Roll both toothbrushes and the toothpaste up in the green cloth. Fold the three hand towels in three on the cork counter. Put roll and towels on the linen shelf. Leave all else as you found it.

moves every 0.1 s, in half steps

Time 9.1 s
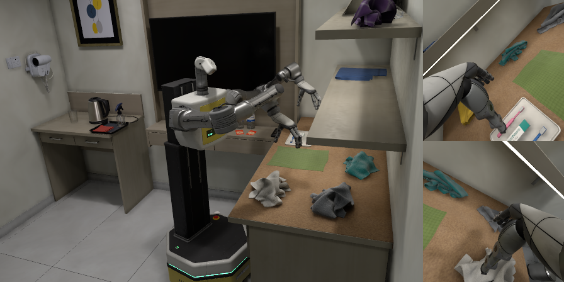C521 R580668665500600500578500437104t509490633i525612635m507613635r489613631e504618615 L632661785500600500422500563104t509510633i525388635m506387635r489387631e574659865

R496498500 L496498500
hold
R498500500
Re504498500 Le498494500
Re504494500 Le494492500
Re504490498 Le492490503
Re504490498 L498500500e492490503
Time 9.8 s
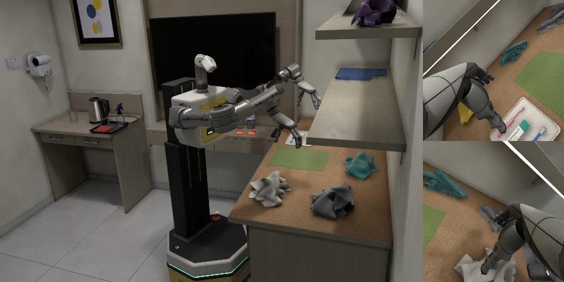C521 R580668666500600500578500438104t509490633i525612635m507613635r489613631e504617614 L632661785500600500422500563104t509510633i525388635m506387635r489387631e573658865

Re504488498 L498500500e492486503
Re504486498 Le490486503
R496500498e504486498 Le488486501
Re506484498 Le486482501
Re506484500 Le486480501
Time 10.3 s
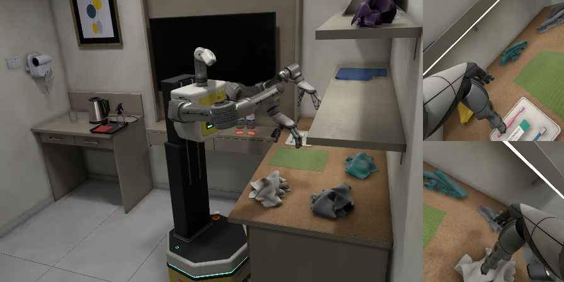C521 R580668665500600500578500437104t509490633i525612635m507613635r489613631e505612614 L632661785500600500422500563104t509510633i525388635m506387635r489387631e570654866

Re506484500 Le486480501
Re506482500 Le486480501
Re506482500 Le486480501
Re504484500 Le486480499
Re504484502 Le486480499
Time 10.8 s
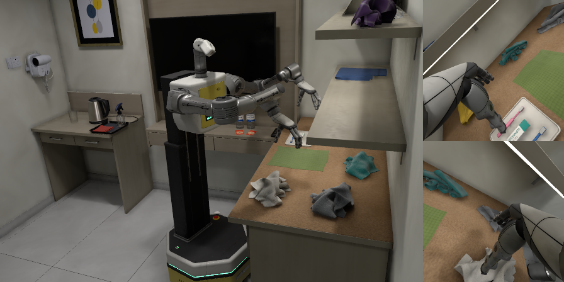C521 R580669665500600500578500437104t509490633i525612635m507613635r489613631e506608613 L632662785500600500422500563104t509510633i525388635m506387635r489387631e566649866

Re504484502 Le488480499
Re504484502 Le488482499
Re504488502 Le490482499
R498496500e504490502 Le492484497
Re502492502 L496496498e494488496
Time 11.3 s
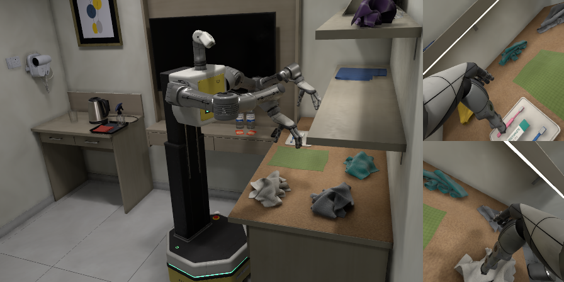C521 R580668665500600500578500437104t509490633i525612635m507613635r489613631e506604614 L632662785500600500422500563104t509510633i525388635m506387635r489387631e563645866

Le496490498
hold
R496496500 L498496500
hold
hold
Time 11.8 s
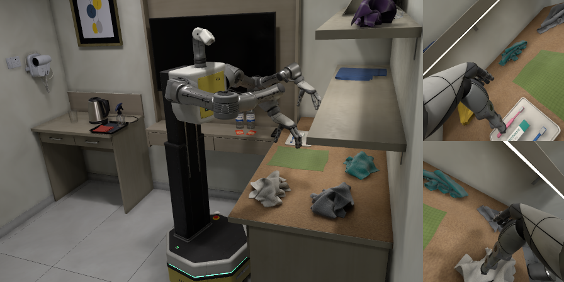C521 R580668665500600500578500437104t509490633i525612635m507613635r489613631e506603614 L632661785500600500422500563104t509510633i525388635m506387635r489387631e562643866

hold
R496498498
R496498496 L498498496 B500500502
R493498492500502500500 L499498490500502500500 B500499504
R489498489500504500500 L503496482500504500500 B500499508
R487498485500504500500 L504496476500504500500 B499499510
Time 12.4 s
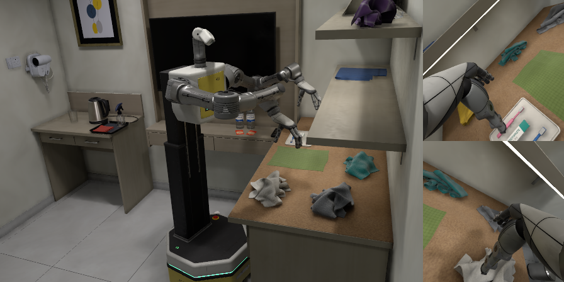C521 R580668665500600500578500437104t509490633i525612635m507613635r489613631e507603613 L632661785500600500422500563104t509510633i525388635m506387635r489387631e562643866

R485498481500506500500 L506496471500504498500 B499499513
R482498479500506500500 L508498467500506498500 B499498515
R478498476500508498500 L509498463500508500500 B499498518
R478498472500508500500 L511496457500508500500 B499497520
R476498470500508500500 L511496453500508500500 B499497521
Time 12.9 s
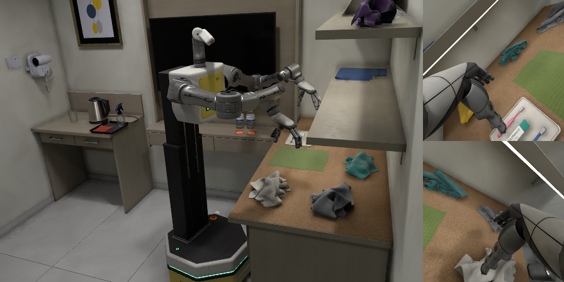C521 R580668665500600500578500437104t509490633i525612635m507613635r489613631e509602612 L632661785500600501422499563104t509510633i525388635m506387635r489387631e563640868

R476498468500508500500 L512496451498510498500 B499497523
R473498466500510500500 L512496449498510498500 B498497524
R473498466500510500500 L512496449500510500500 B498497525
R473498466500510500500 L512498447500510500500 B499497524
R473498466500510500500 L514496447498510498500 B499497524
